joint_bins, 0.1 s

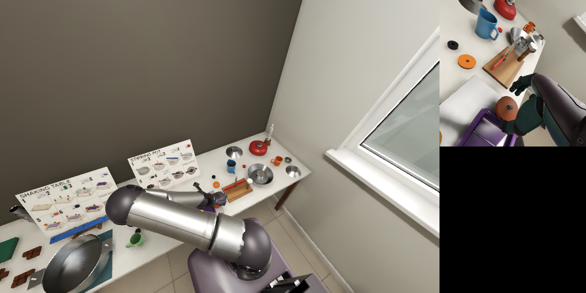R joints -50 77 -36 121 -132 -5 -110, 371 -50 107, 1 2 -100, 12 -99 -2, 62, tips 15 9 124, 24 86 126, 6 85 125, -10 40 66, -21 39 59. Torso joints 900. Base. Camera 15 119 988, 63 -32 -71, -46 -89 0

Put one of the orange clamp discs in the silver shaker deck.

128 122 120 128 124 121 125 183 128 128 128 128 128 128 128 128 128 128 128 128 128 128 128 128 128 128 128
